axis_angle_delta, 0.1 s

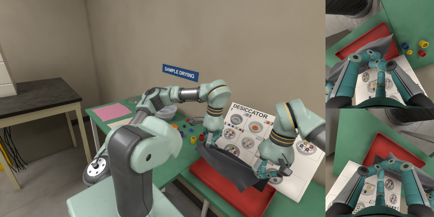R 469 -99 184, 3 0 -100, 0 100 0, 4, tips 0 4 144, 10 6 140, -12 10 144. L 468 126 183, 3 0 -100, 0 100 0, 8, tips 0 -21 132, 9 0 139, -6 2 137. Base. Camera -58 -157 616, 60 67 -44, 76 -65 3

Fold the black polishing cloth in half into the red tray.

right position: -2.5 -0.1 0.4; rotation: -0.04 1.00 0.00 1.6; gripper: 1.3; thumb: 0.0 2.0 -1.5; index: -1.3 -0.8 -0.8; middle: 2.7 -1.8 -1.9
left position: -2.5 -0.1 0.4; rotation: -0.03 1.00 0.00 1.6; gripper: 0.5; thumb: 0.0 0.1 0.1; index: -1.5 0.3 -0.9; middle: 1.1 0.1 -0.6
base: 0.0 0.0 0.0
